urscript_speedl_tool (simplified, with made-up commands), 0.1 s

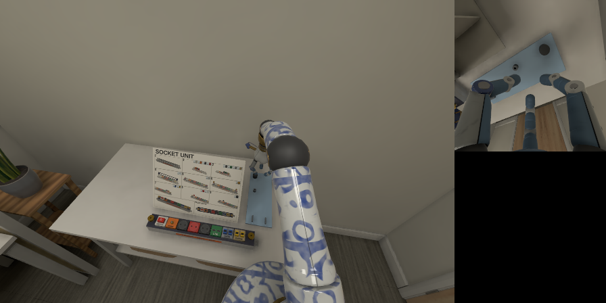R 168 686 589, 0 100 -2, 94 0 33, 38, tips 0 -27 146, 23 13 147, -23 14 147. Base. Camera 812, 0 69 73, 100 0 0

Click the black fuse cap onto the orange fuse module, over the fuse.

speedl(in_tool([0.126, 0.025, 0.172, 0.00, 0.00, 0.00]), a=5)
rq_move(186)
set_thumb([0.000, 0.000, 0.000])
set_index([0.000, 0.000, 0.000])
set_middle([0.000, 0.000, 0.000])
set_base([0.000, 0.000, 0.00])
